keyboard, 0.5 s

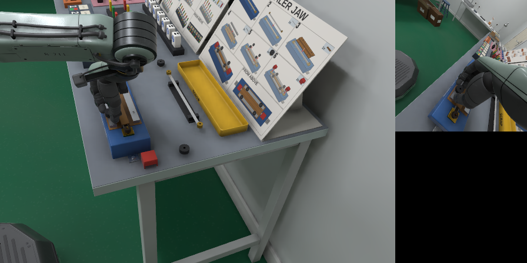R -168 486 580, 0 100 -1, -54 1 84, 24, tips 19 35 148, 30 78 150, 7 78 149, -14 51 68. Base. Camera 1361, 5 68 73, 100 -7 0

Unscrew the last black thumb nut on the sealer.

> a2 r1 e47 middle 1 0 1 ring 0 -2 9
